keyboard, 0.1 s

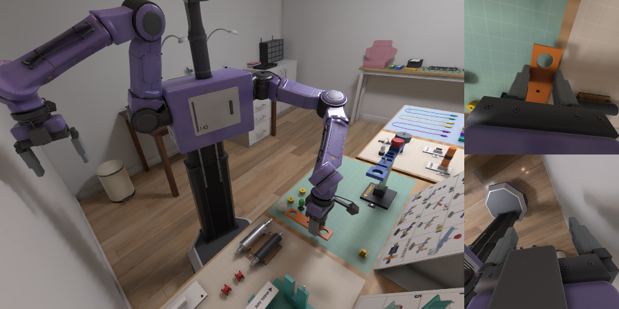R -478 284 476, 0 100 0, -88 0 -48, 94. L 230 627 496, 0 100 0, -73 0 -69, 41. Base. Camera 682, -5 53 85, 100 10 0

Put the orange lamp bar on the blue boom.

L> x40
